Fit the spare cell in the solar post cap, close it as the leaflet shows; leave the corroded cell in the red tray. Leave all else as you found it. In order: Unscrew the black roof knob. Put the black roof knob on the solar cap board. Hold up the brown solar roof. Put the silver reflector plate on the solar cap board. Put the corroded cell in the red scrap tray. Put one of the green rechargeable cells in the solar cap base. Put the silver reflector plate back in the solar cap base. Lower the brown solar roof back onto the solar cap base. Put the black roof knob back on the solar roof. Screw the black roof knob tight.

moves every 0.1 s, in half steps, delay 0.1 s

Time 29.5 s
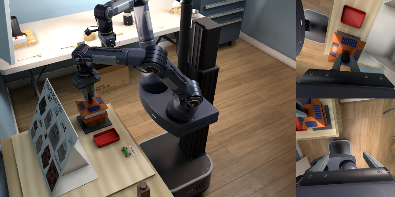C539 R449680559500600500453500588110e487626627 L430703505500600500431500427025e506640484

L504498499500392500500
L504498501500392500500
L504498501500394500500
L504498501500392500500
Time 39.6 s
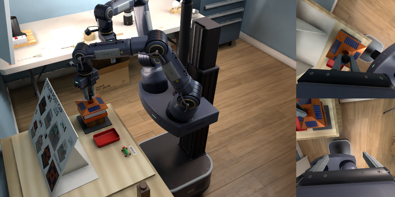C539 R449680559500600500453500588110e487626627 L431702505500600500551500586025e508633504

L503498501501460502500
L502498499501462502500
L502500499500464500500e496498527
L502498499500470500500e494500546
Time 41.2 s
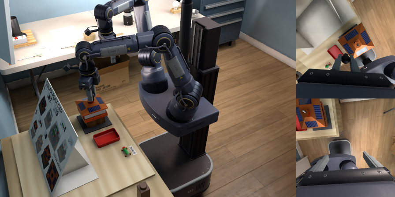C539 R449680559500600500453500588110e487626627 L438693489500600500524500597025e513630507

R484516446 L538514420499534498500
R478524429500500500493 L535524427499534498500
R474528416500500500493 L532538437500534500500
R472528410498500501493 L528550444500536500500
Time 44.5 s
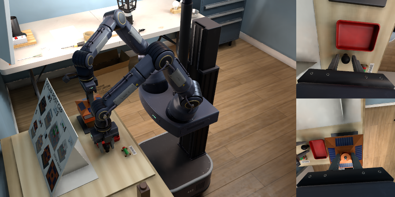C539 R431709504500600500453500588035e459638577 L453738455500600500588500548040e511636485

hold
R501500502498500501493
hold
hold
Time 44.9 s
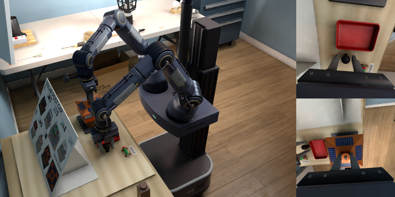C539 R431709504500600500453500588026e459638577 L453738455500600500588500548040e511636485

hold
R501500502500500500493
R501490502500500500504
R501474502
R503456501 L501488502
R503442503 L503472501
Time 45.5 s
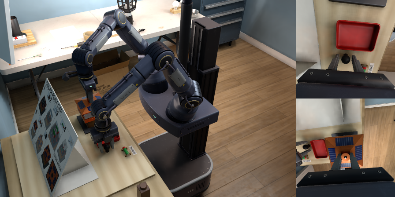C539 R430705504500600500453500588026e459638577 L453738455500600500588499548040e511636485

R502438506 L499448504
R499440509 L497424511
R489454529 L491408524
R476474561 L486404539
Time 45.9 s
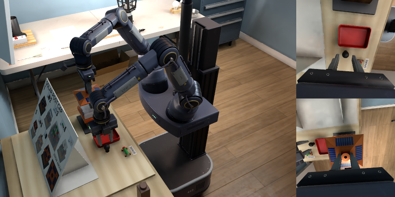C539 R429692507500600500453500588026e461636579 L452722458500600500588500548040e517632488

R465490585 L478410554500500500496
R462496593 L472420566
R460496596 L467438578
R461498597 L462456589
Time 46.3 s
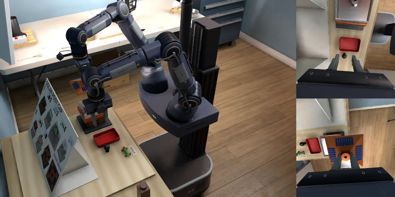C539 R422691524500600500453500588026e462633590 L447706469500600500588500548040e520630492

R460498600 L458474594
R460498596 L458490596
R461498591 L460500594
R464498588 L463504591
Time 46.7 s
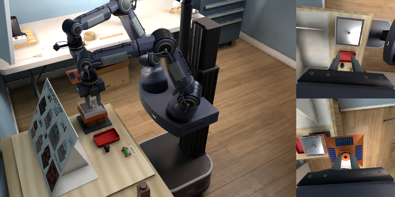C539 R413691545500600500453500588026e464630604 L437702490500600500588500548036e515630500

R470498575 L469506576
R480498553 L478504554
R491496528 L489502529
R497496511 L496498512
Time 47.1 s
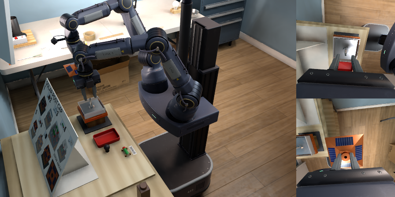C539 R407691559500600500453500588026e466630611 L431703504500600500588500548036e509632507

L501498502
hold
hold
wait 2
L505500496
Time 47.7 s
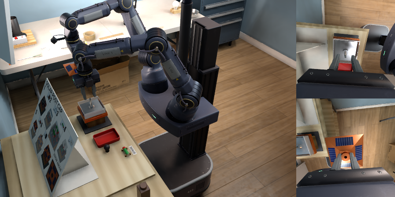C539 R406691560500600500453500588026e466630611 L430703505500600500588500548036e508632507

hold
hold
hold
L502512499
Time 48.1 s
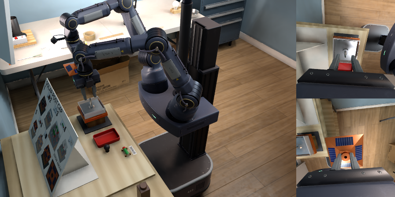C539 R406691560500600500453500588026e466630611 L431703505500600500588500548036e508632507

L502528499
L502544499
L502548499
L502540499
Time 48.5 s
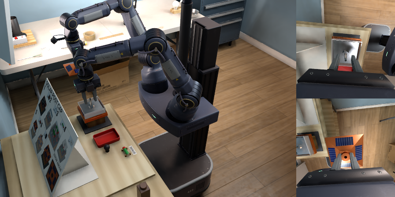C539 R406691560500600500453500588026e466630611 L431710504500600500588500548036e507633507

L502526499
L503516501
L503508501500502500493
L502504499
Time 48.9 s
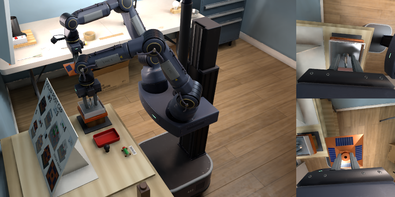C539 R406691560500600500453500588026e466630611 L431716504500600500588500548036e506634507

hold
hold
hold
L503500501499500503493
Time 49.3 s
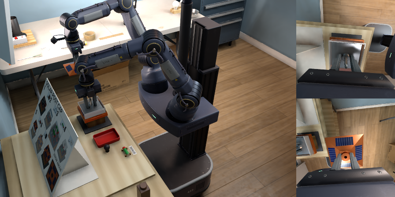C539 R406691560500600500453500588026e466630611 L430716504500600500588500547029e505634507

hold
L504498499500500500493
hold
L502498499500500500493
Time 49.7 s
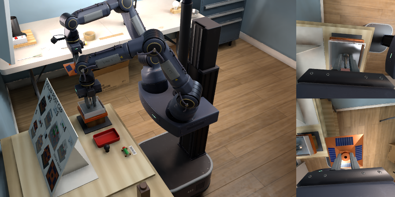C539 R406691560500600500453500588026e466630611 L431716504500600500588500547022e506634507

L503498501500500500504
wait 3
L502482499
L502462499
L502448499
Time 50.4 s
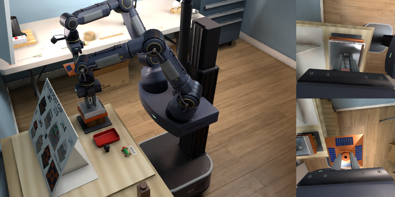C539 R406691560500600500453500588026e466630611 L431714504500600500588500547021e507633507

L502440499
L502436499
L505438496
L512450479
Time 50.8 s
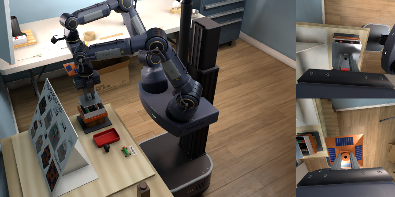C539 R407691560500600500453500588026e466630611 L430702504500600500588500547021e508632507

L521462457
L533480430
L542492410
L545498403
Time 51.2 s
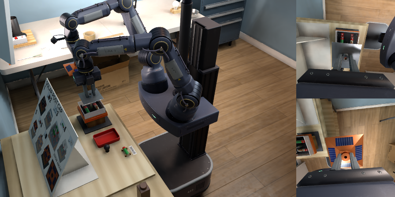C539 R406691560500600500453500588026e466630611 L435694495500600500588500547021e513630503

L546500398
L547500400
L545504403
L544516405
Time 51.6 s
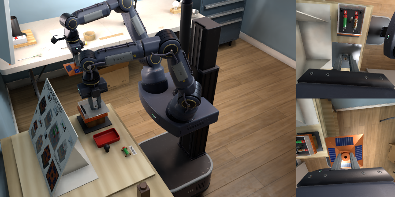C539 R407691560500600500453500588026e466630611 L444694474500600500588500547021e520629495

L541532408
L536550418
L534566425
L528578440
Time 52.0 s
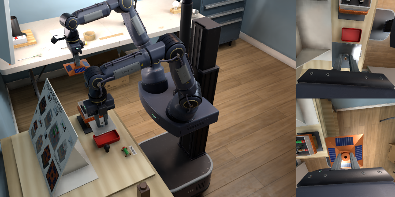C539 R407691560500600500453500588026e466630611 L453702453500600500588500547021e522630488

L525590449
L521590457
L520590459
L515578470
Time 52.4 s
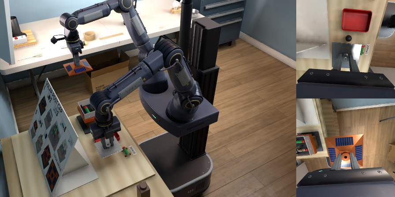C539 R407691560500600500453500588026e466630611 L458721441500600500588500547021e519634483

L511562482
R503498501 L506546492
L501534497
L502522499
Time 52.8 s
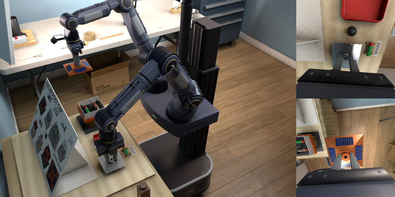C539 R407691560500600500453500588026e466630611 L460737436500600500588500547021e513638478

L503512501500500500514
L501504502
hold
hold
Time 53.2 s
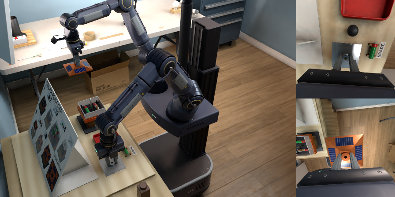C539 R407691560500600500453500588026e466630611 L460739436500600500588500547021e513639478

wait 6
L501498502
hold
hold
hold
L503480501
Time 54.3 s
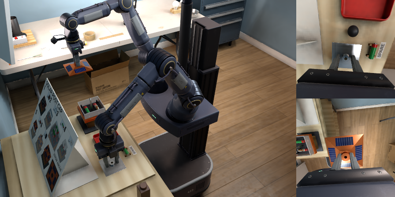C539 R407691560500600500453500588026e466630611 L460739436500600500588500547035e513639478

L501458504
L496432514503500503500
L492418526508500506500
L485408543515500508500
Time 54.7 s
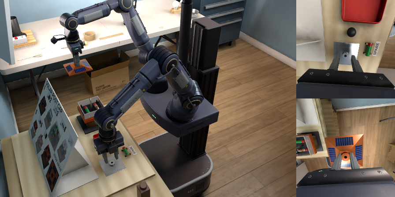C539 R407691560500600500453500588026e466630611 L460731438499600501588500547035e516636479

L477412558520500510493
L470422573523500511500
L466434587523500511500
L463450597523500511500
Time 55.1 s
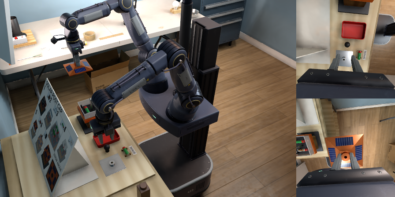C539 R407691560500600500453500588026e466630611 L455713450492599514588500547033e523632482

L460470602523500511493
L457486605523500511500
L458494603521500512495
L461498604521500512500
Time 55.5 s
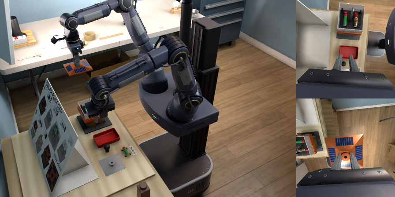C539 R407691560500600500453500588026e466630611 L444705474483593532588500547017e524630485

L463500592518500511500
L474500568513500506500
L484498546510500505500
L492498522
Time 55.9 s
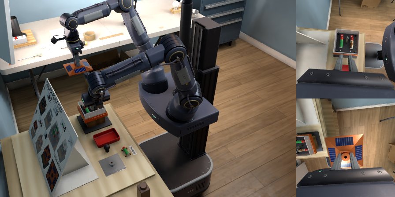C539 R407691560500600500453500588026e466630611 L437705492477588543588500547016e523630487

hold
L503498501
hold
L503500503
L509502514
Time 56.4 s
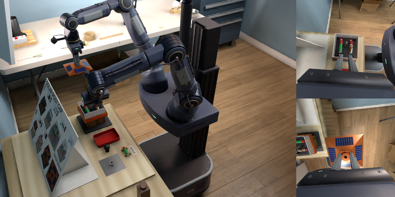C539 R407691560500600500453500588026e466630611 L437705494476587544588500547016e523630487

L515506527
L515512533
L511520534
L504530530
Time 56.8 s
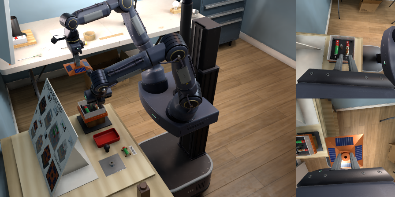C539 R407691560500600500453500588026e466630611 L439708500476587544588500547016e525629488

L496536525
L490536520
L492534520
L494530519
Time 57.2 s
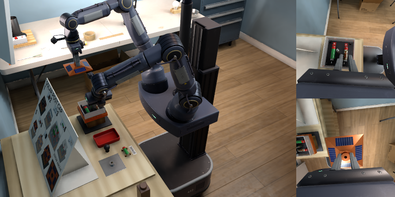C539 R407691560500600500453500588026e466630611 L437716505476587544588500547016e521630489

L494524515
L497516509
L499508504500500500493
L501502502
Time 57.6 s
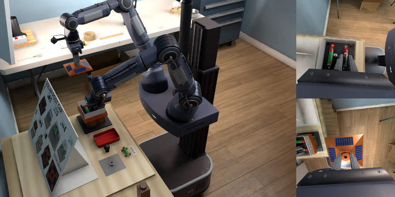C539 R407691560500600500453500588026e466630611 L436720507476587544588500547016e518631489

L501500502
L503500501
hold
L502498499500500500495
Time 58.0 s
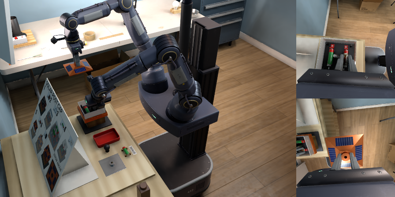C539 R407691560500600500453500588026e466630611 L436720508476587544588500547013e518631489

hold
L502500499500500500495
L503500501500500500504
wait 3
L502482499
L502464499
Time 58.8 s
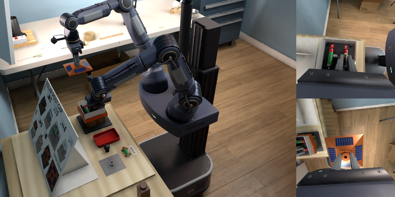C539 R407691560500600500453500588026e466630611 L436720507477587544588500547013e518631489

L502452499
L505448496
L516458478
L525468456
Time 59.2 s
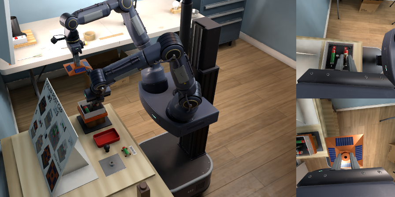C539 R407691560500600500453500588026e466630611 L436710507477587544588500547013e522630490

L534484432
L538496413
L540504404
L536514406
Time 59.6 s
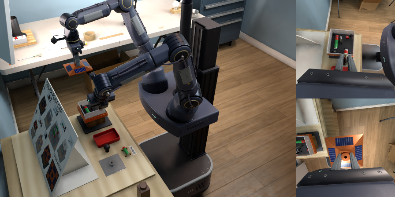C539 R407691560500600500453500588026e466630611 L444708490476586544588500547013e527629486

L529540423
L522566440
L513582464
L507580483
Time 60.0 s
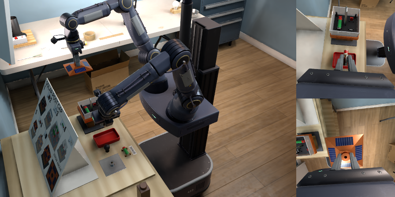C539 R407691560500600500453500588026e466630611 L449721474477586545588500547013e525633479

L504564494
L503540497
L502520499
hold
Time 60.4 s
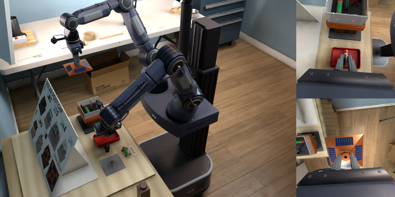C539 R407691560500600500453500588026e466630611 L450731473477587544588500547013e521635477

hold
hold
L503510501
L503522501
L503524501
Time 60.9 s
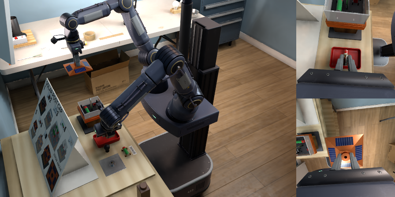C539 R407691560500600500453500588026e466630611 L450733473477587544588500547013e520636476

L503520501
L503514501
L502508499498500501513
L500504500
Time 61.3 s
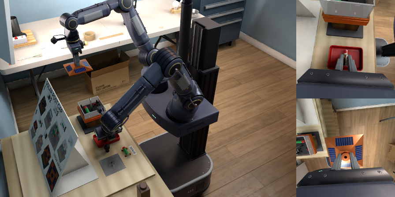C539 R407691560500600500453500588026e466630611 L450737473477587544588500547013e518637475

hold
hold
hold
hold
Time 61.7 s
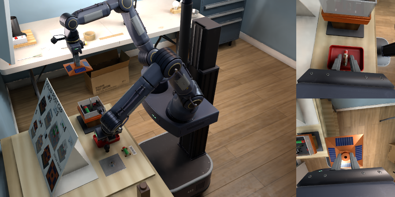C539 R407691560500600500453500588026e466630611 L450738473476587544588500547026e518638475

hold
L503480501
L506460498
L517442488
